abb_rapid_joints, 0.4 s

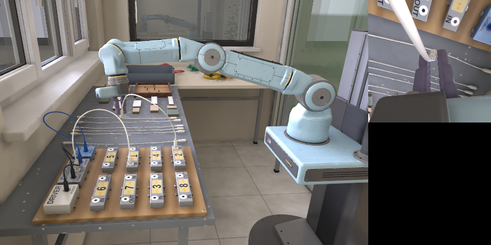R joints 7 68 17 27 -40 112 -155, 755 -3 160, -10 21 -97, 87 49 1, 10. Torso joints 468. Camera 641 968 500, -10 -92 -37, -99 10 2
MoveAbsJ [6.9,68.4,16.7,26.9,-39.8,111.7,-155.4], vmax, fine, tool0;
g_MoveTo 10.3;
Set_torso [468.0];

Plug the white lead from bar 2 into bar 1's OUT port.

MoveAbsJ [13.6,65.6,24.9,45.9,-24.2,97.3,-141.7], vmax, fine, tool0;
g_MoveTo 0.0;
